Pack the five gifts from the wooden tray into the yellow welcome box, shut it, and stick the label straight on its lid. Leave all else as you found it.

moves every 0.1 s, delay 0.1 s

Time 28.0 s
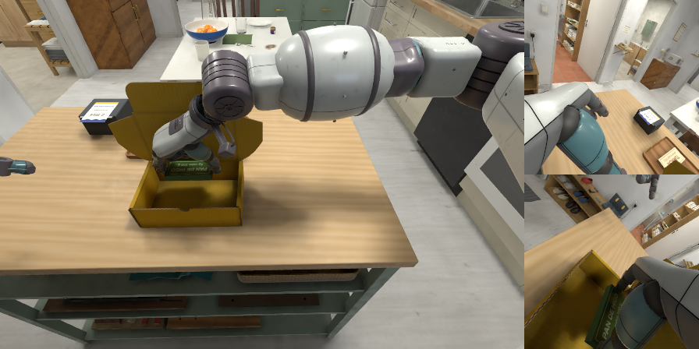C546 R460602355500597526400501495071t522496653i521618655m509555579e600540352 L394566324528562573594496467083t521514652i522375654m508446593e388627214

R499536507t501512502e498516499
R499529505501501500500e496511500
R500522502e498510500
R500513501
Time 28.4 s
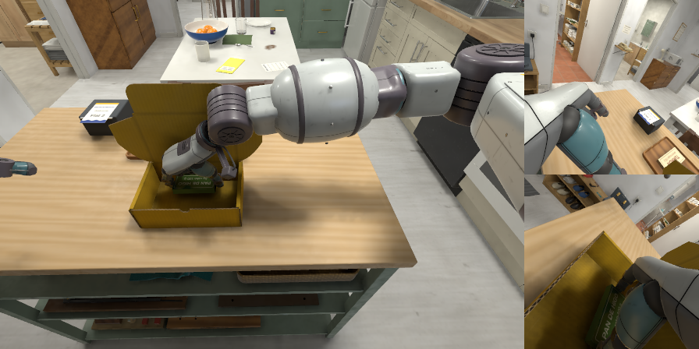C546 R460619358501597526400501497071t522496654i521618655m509555579e598548352 L394566325528563573594496467083t521514652i522375654m508446593e388627214

R501509500
R501505500
hold
hold
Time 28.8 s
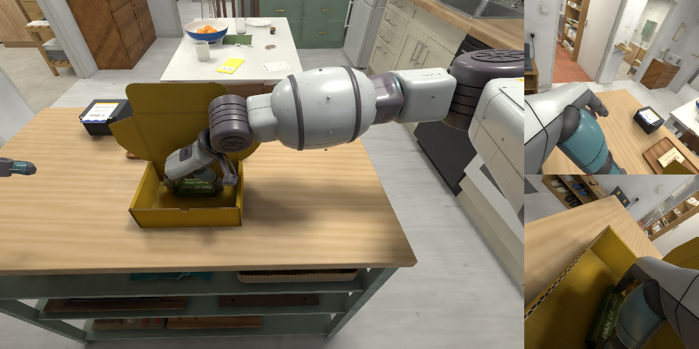C546 R460621358500596526400501497071t522496654i521618655m509555579e598550352 L394566325528562573594496467083t521514652i522375654m508446593e388627214

R500501501t501509501i501491501
R500499501t500503501i500497501
R500498501t500499500i500501500
hold
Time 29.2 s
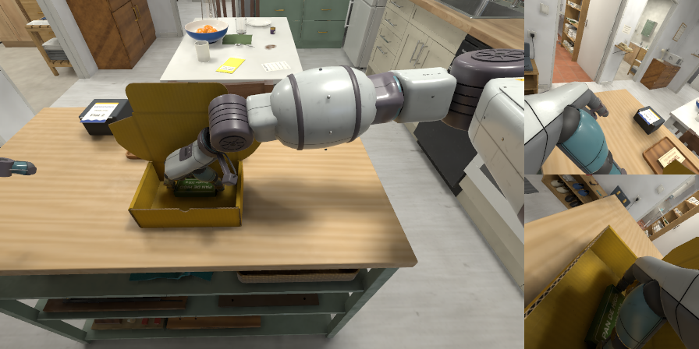C546 R460621358500597526400501497073t522495654i521620655m509555579e598549352 L394566324528563573594496467083t521514652i522375654m508446593e388627214

Rt499500500
Rt499500500i500500501
Rt500498500i500502500
Rt500495499i500505499m500499504
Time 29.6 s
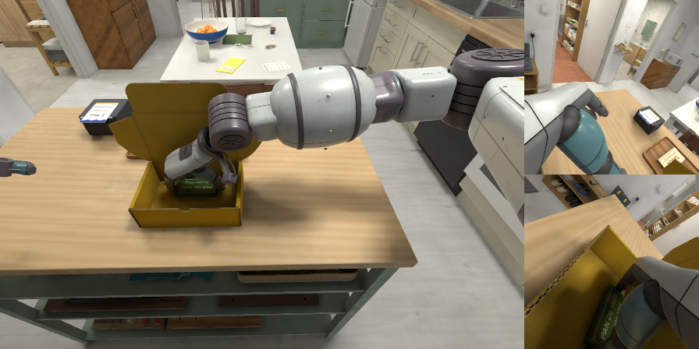C546 R460621358500596526400501498075t522493653i520622655m509555579e598549352 L394566324528562573594496467083t521514652i522375654m508446593e388627214

Rt500495499i501504499m500499508
Ri501506498m500498509
R501499500t500501500i501502499m500500508
R500490498t500500501i500502499m500500506
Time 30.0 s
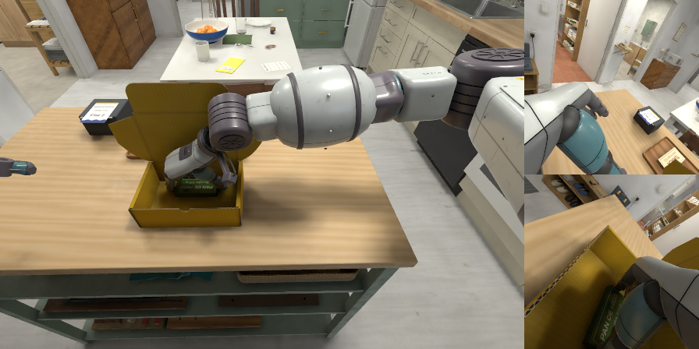C546 R460621358501596526400501498082t521488652i521626654m509554586e598549352 L394566324528562573594496467083t521514652i522375654m508446593e388627214

R500478495t500499500
R502463493t500499500e505482500
R506453491499500500500e509475499
R518452492e519474494
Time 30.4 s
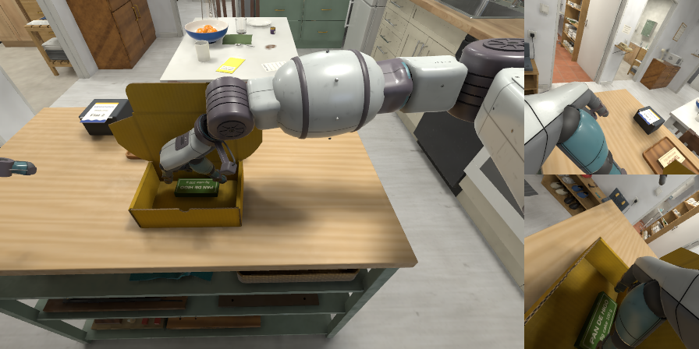C546 R461610356500596526400501498081t522488652i521623655m509554592e599545352 L394566325528562573594496467083t521514652i522375654m508446593e388627214

R529458494498499500500e532478488
R539462498498499500500e539481483
R543466498497499500500e543485479
R545468499497498500500e545487475
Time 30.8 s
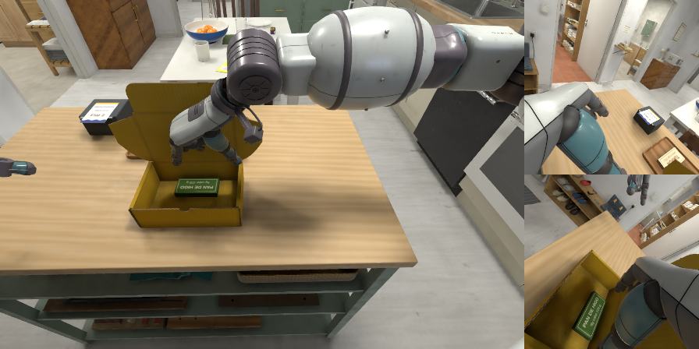C546 R471594354500597525400501497081t522488652i521623655m509554592e611536348 L394566324528562573594496467083t521514652i522375654m508446593e388627214

R544466500
R545469499497499500500
R545468501497499500500
R545469504497499500500
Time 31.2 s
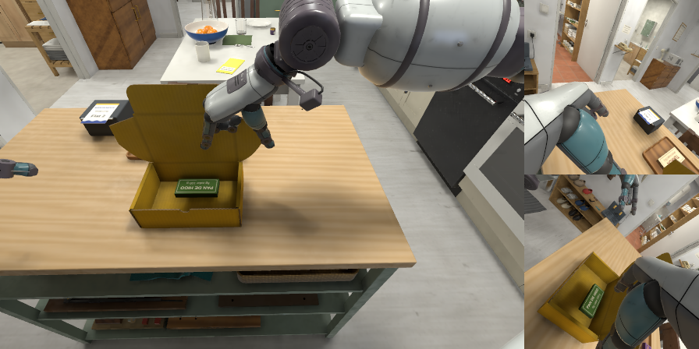C546 R489581354498598522400499495081t522488652i521623655m509554592e629532337 L394567325528562573594496467083t521514652i522375654m508446593e389628213

R545470509496500500500
R543472518495501500500
R538477528495503500500
R526489541495505499500e506497495
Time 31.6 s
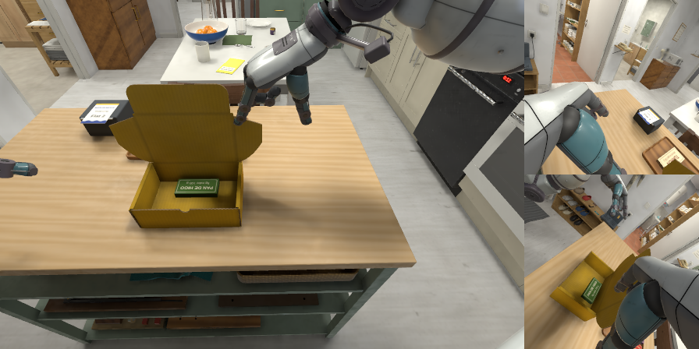C546 R507568357497598517400498494081t522488652i521623655m509554592e643531325 L394567325528562573594496467083t521514652i522375654m508446593e389628213

R512500550494506499500e494497507
R494511550495505499500
R480519545496504499500
R468525536497503499500
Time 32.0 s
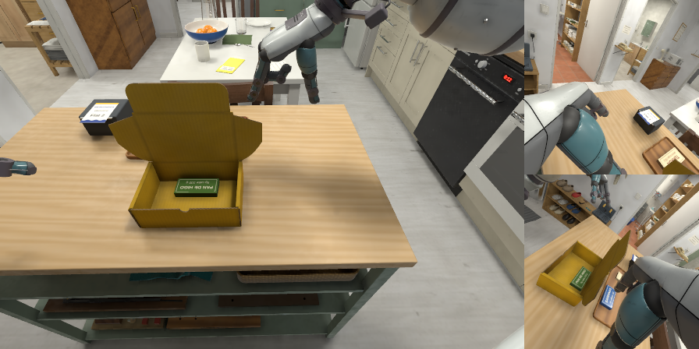C546 R513566375498600510400498501081t522488652i521623655m509554592e641529327 L394566325528562573594496467083t521514652i522375654m508446593e388627214

R461527528497501500500e463505530
R457529521498500500500e462504528
R455529517499499499500e460505527
R454530513500499499500e460508525
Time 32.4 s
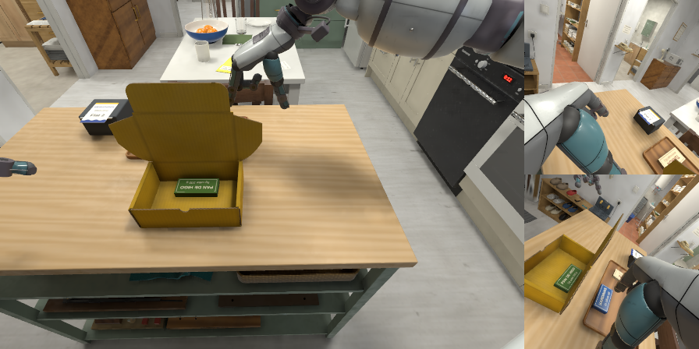C546 R496578388499600504400499503081t522488652i521623655m509554592e626532339 L394566325528563573594496467083t521514652i522375654m508446593e388627214

R453530511499498500500e457510524
R453530511499498500500e456510522
R453529511499498500500
R456530510
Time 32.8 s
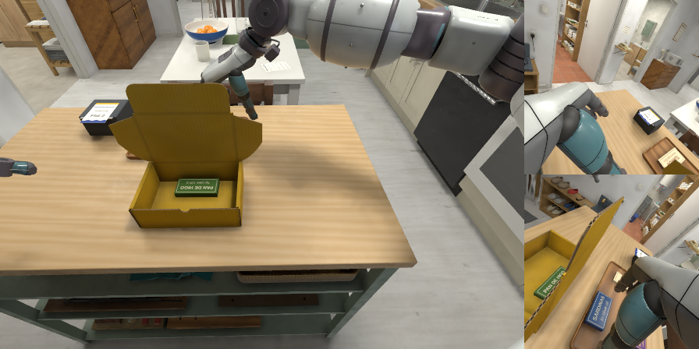C546 R479588392500600502400500501081t522488652i521623655m509554592e608535349 L394566325528563573594496467083t521514652i522375654m508446593e388627214

R459526510500499500500
R469519508500499500500
R480513504500499500500
R491506502
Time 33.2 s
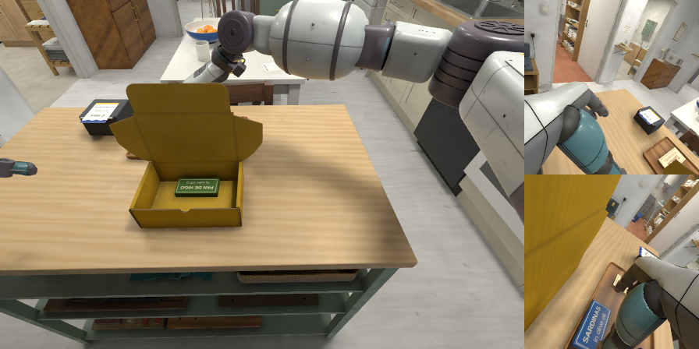C546 R462599396501600500400501499081t522488652i521623655m509554592e592540355 L394567325528563573594496467083t521514652i522375654m508446593e389627214

hold
hold
hold
R500506500e501499500
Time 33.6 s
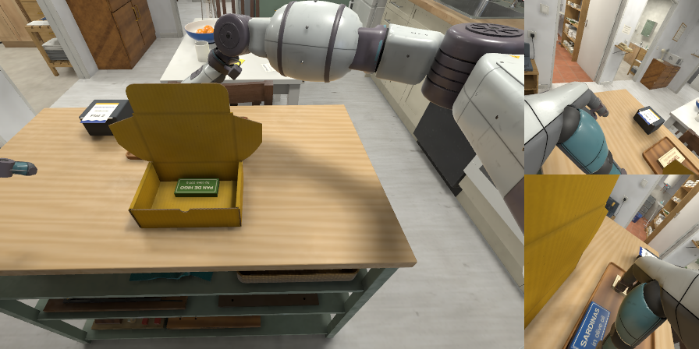C546 R460600397501600500400501498081t522488652i521623655m509554592e589541355 L394566325528562573594496467083t521514652i522375654m508446593e388627214

R500513500e500502500
R500525500e499509500
R500533500e497515500
R501536500e499516499
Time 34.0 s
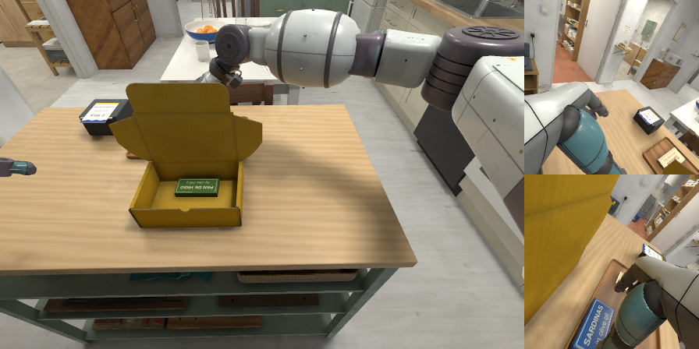C546 R460605397501600500400501498081t522488652i521623655m509554592e589542355 L394566325528562573594496467083t521514652i522375654m508446593e388627214

R500530501e499512499
R500525500
R500519499
R500513499
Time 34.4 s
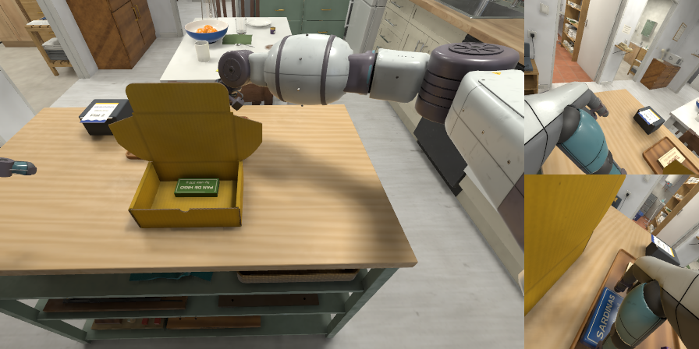C546 R461619397501600500400501498081t522488652i521623655m509554592e588548355 L394566325528563573594496467083t521514652i522375654m508446593e388627214

R500508500
R500505500
Ri501506498
Ri501507498
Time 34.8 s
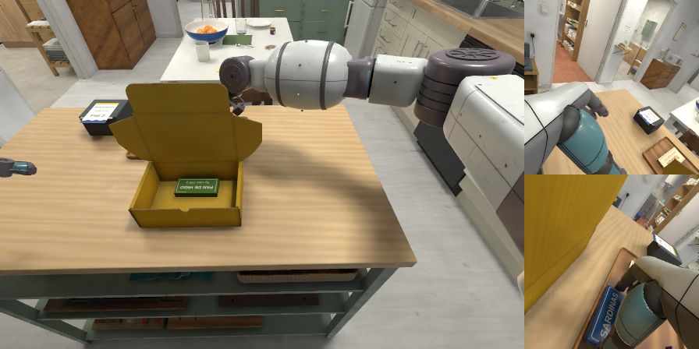C546 R460622397500600500400500498081t521487652i521623655m509554592e588550355 L394566325528562573594496467083t521514652i522375654m508446593e388627214

Rt500501500
Rt500502501i500499500
R500502500t500505501
R500500500t500509501i500497501
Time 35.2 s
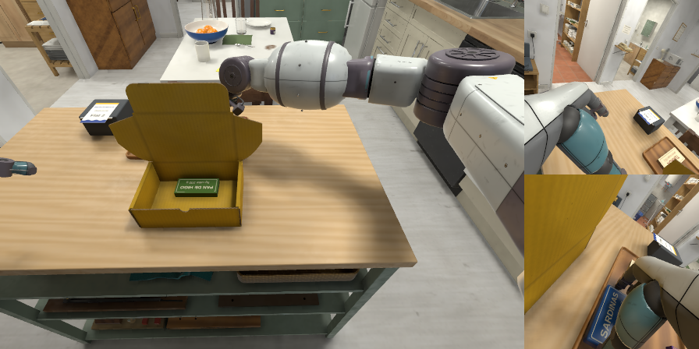C546 R460622397500600500400500498084t521487652i522629653m509554592e588550355 L394566325528562573594496467083t521514652i522375654m508446593e388627214

R501500500t500505501i500495501
Rt500501501i500492501
R500500500i500492501
Ri500493501
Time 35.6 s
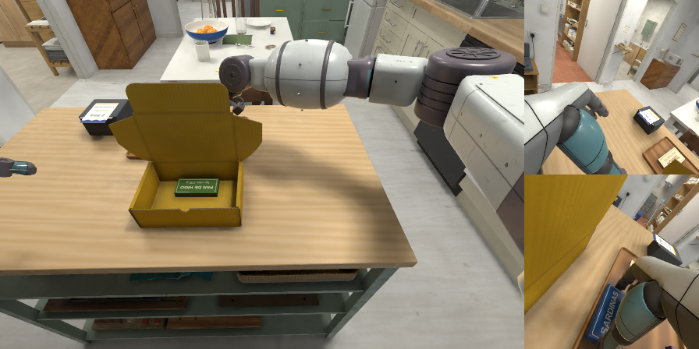C546 R461621397501600500400501498077t521491653i521623654m509554592e588550355 L394566325528562573594496467083t521514652i522375654m508446593e388627214

Ri500493501
hold
Ri500494500
Ri500494500
Ri501494500
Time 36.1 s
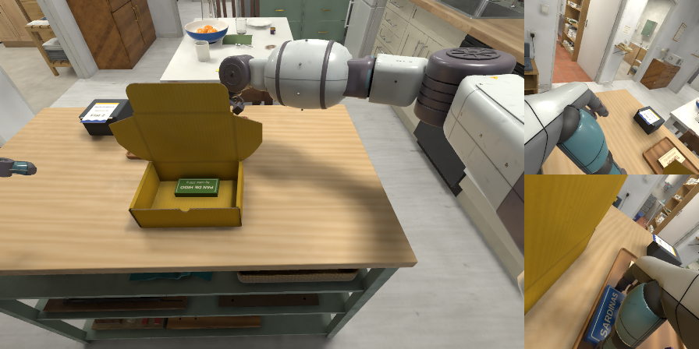C546 R460621397500600500400500498076t521490653i521618654m509554592e588550355 L394566325528562573594496467083t521514652i522375654m508446593e388627214

Ri501492501
Ri501492501
Rt500503501i500494501
R501501500t500508502i501491501m500500498
R501494500t500513503i501487501m500499496
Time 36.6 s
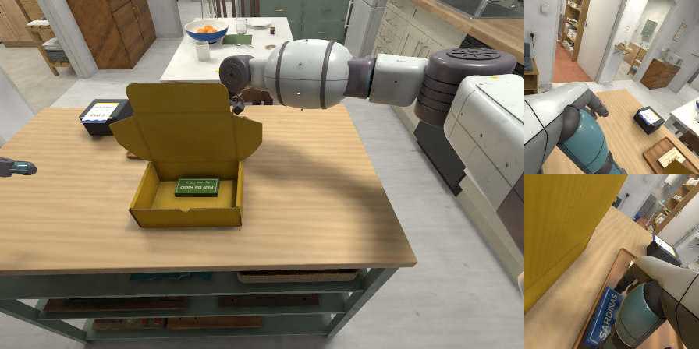C546 R460621397500600500400500498075t521490653i521615654m509554592e588550355 L394566325528562573594496467083t521514652i522375654m508446593e388627214

R502485500t500513503i501485501
R506468499m500500496e507483500
R514456497m500500496e515476498
R526453494500500499500m500500496
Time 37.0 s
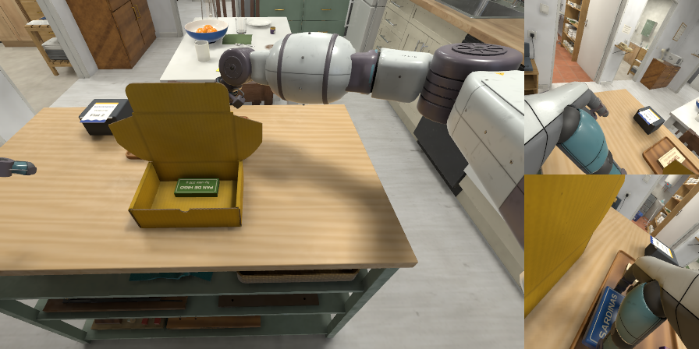C546 R462615396501600500400501498072t521492653i521614654m509553588e590547354 L394566324528563573594496467083t521514652i522375654m508446593e388627214

R537459491m500500496
R543463490
R545465490499499499500m500500496
R545464490e538484483
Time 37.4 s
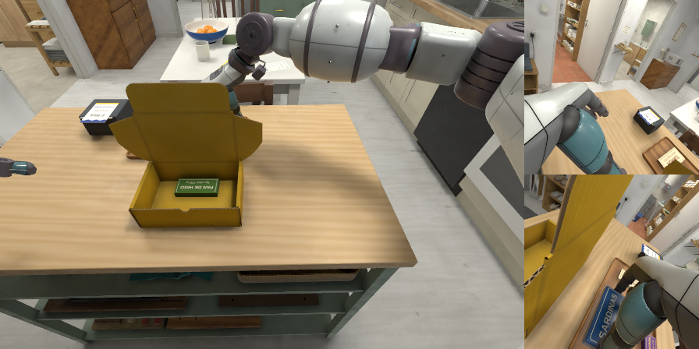C546 R475597393501600501400501499072t521492653i521614654m509553583e604539351 L394566325528562573594496467083t521514652i522375654m508446593e388627214

R545465490
R544464489499500499500m500502498
R544465488
R544466486
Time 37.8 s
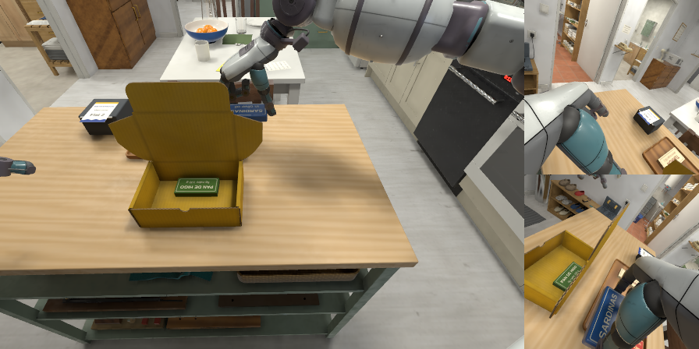C546 R494582389502600501400502498072t522492653i521614654m509554580e620533343 L394566324528562573594496467083t521514652i522375654m508446593e388627214

R544467482e533489476
R542469475e533490474
R537474467e533494472
R527484457499499500500e530499473
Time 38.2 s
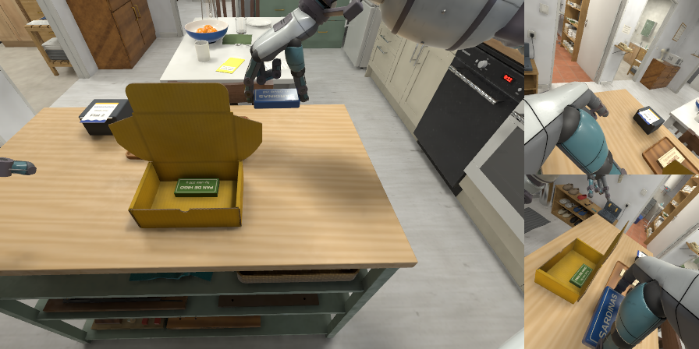C546 R512568382502600501400502498073t522492653i521614654m509555579e635530332 L394566324528562573594496467083t521514652i522375654m508446593e388627214

R515493451e526500475
R495507451e515502486
R476516457499499501500e500502500
R461523467
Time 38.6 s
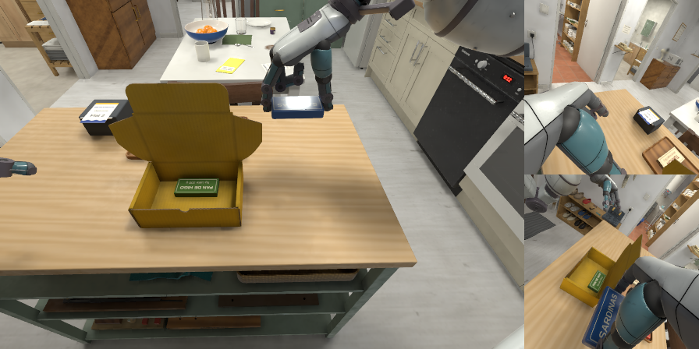C546 R519565365502600501400502497073t522492653i521614654m509555579e645530323 L394566325528562573594496467083t521514652i522375654m508446593e388627214

R454526476
R451527482
R451527485e466503529
R451526487e462502529
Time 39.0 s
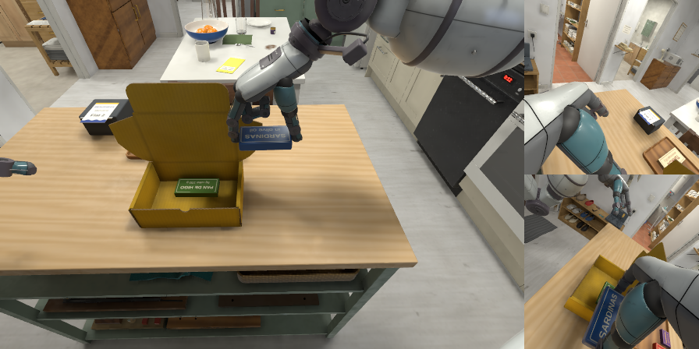C546 R501576351502600500400502496073t522492653i521614654m509555579e636531331 L394566325528563573594496467083t521514652i522375654m508446593e388627214

R450526488e459504529
R450526488e458505527
R450527489
R451525490
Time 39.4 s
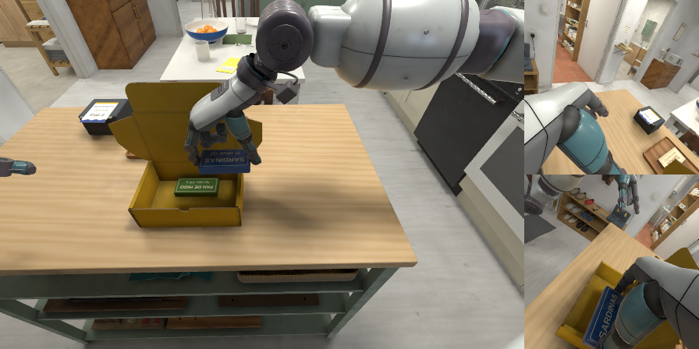C546 R481587345502600500400502496073t522492654i521614654m509555579e619533343 L395566324528563573594496467083t521514652i522375654m508446593e388627214

R455526489
R466518492e468507514
R478511496e480503508
R490504499e490501504
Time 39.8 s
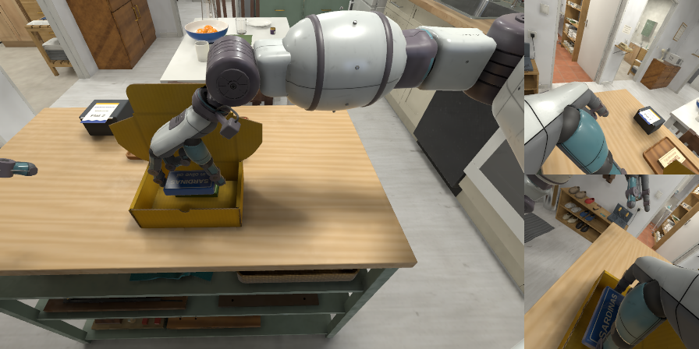C546 R463597341502600499400502496073t522492654i521614654m509555579e602537352 L394567325528563573594496467083t521514652i522375654m508446593e389627214

hold
hold
hold
R500506500
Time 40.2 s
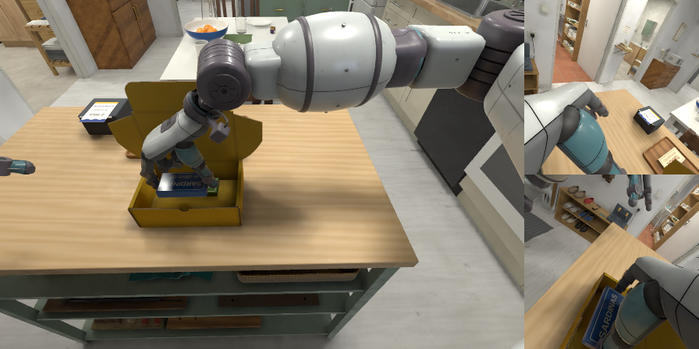C546 R460597340501600500400501496073t522492654i521614654m509555579e599536352 L395565324528562573594496467083t521514652i522375654m508446593e388627214

R499513501
R498524503500501500500
R498531504
R498537505e497515500
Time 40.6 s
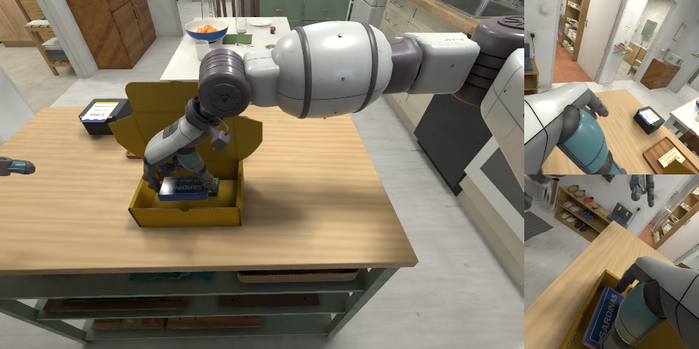C546 R460603341501600500400501497073t522492654i521614654m509555579e598539353 L394565324528562573594496467083t521514652i522375654m508446593e388627214

R498536505e496514500
R499529502e497514499
R500522501e500512499
R500513500e499505500
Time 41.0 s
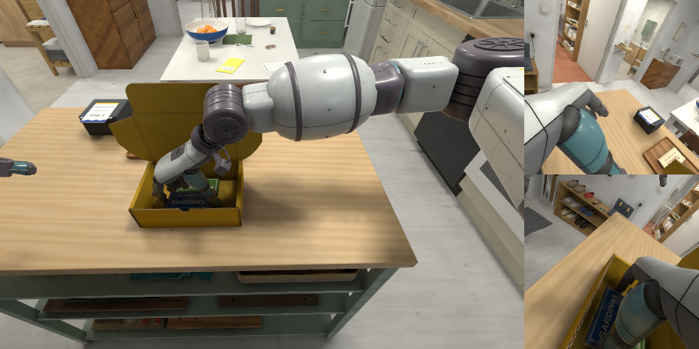C546 R459618343501600500400501497073t522492654i521614654m509555579e597546353 L394566325528563573594496467083t521514652i522375654m508446593e389627214

R500509499
R499503500
hold
hold
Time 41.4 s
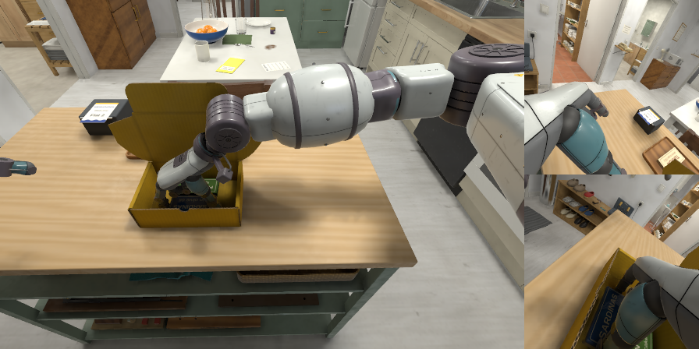C546 R459621343500600500400500497073t522492653i521614654m509555579e597548353 L394566325528562573594496467083t521514652i522375654m508446593e388627214

hold
R500501500t500506502i501493501
R500499500t500501500i499500500
Rt500499500i500501500
R500499500
Rt500499500i500501500
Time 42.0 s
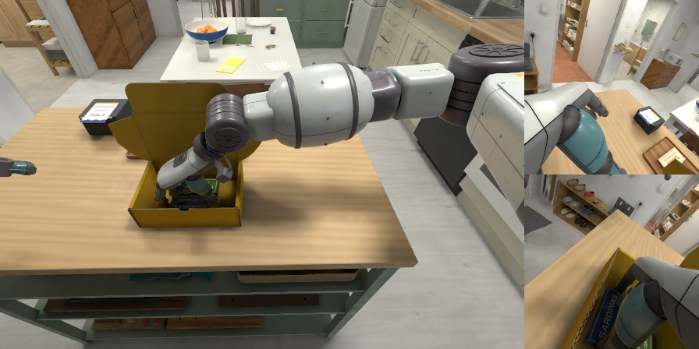C546 R459621343501600500400501497075t522490653i521615654m509555579e597548353 L394566324528562573594496467083t521514652i522375654m508446593e388627214

Rt500499500i500501500
R500499500t500498499i500503500
Ri500502500
Ri500503500m500499504
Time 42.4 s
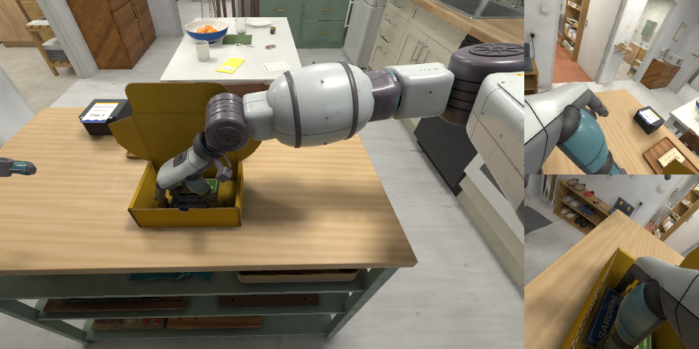C546 R459621343501600500400501497078t522488652i521617654m509555579e597548353 L394566324528562573594496467083t521514652i522375654m508446593e388627214

Ri501505500m500499508
R500499500i501505500m500498509 L500501501t500498501i499502501
R500492500t500501500m500500508 L501504505501503503500t500495501i500506500
R500482500t500502501m500500506 L501508511503505506500t500492501i500509500
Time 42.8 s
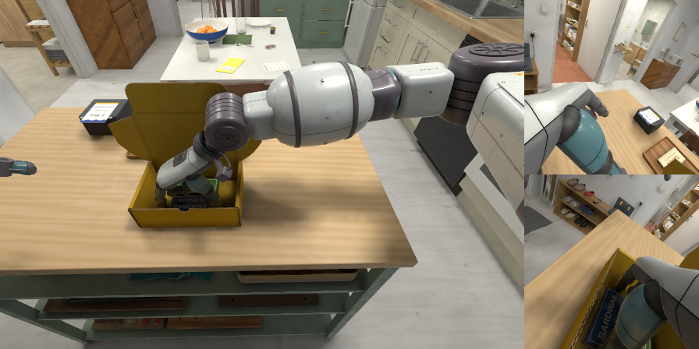C546 R459620343501600500400501497080t522488652i521623654m509553587e597547353 L394566325528562573594496467082t521513652i521376654m508446593e388627214

R501468499500501500500 L501512519504508509500t500490501i500509500
R504458499t500502501e507479499 L502516524506511512500t500489501i500509500
R512455498498503501500t500503500m500501501e518478495 L503518527507513513500t500492499
R522458497497505502500e528481490 L503519527507513513500t500495499i500505500
